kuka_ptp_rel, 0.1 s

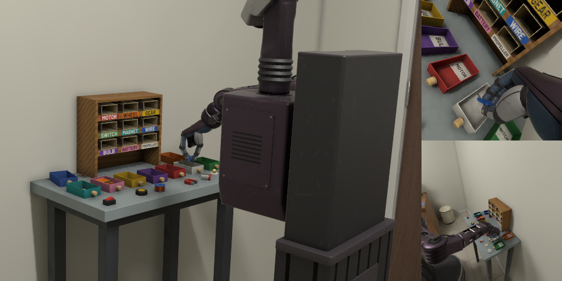R joints 112 69 -124 91 95 -40 4, 539 -349 892, 0 0 -100, 96 28 0, 5, tips 12 30 104, 20 47 105, 5 49 105, -8 36 47, -18 35 43. Torso joints 578. Base. Camera -572 975 1297, 61 -77 -20, -78 -63 5

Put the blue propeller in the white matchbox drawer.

PTP_REL {A1 -0.92, A2 -0.18, A3 -0.20, A4 0.31, A5 -0.95, A6 1.09, A7 0.95}
GRIP(0.0)
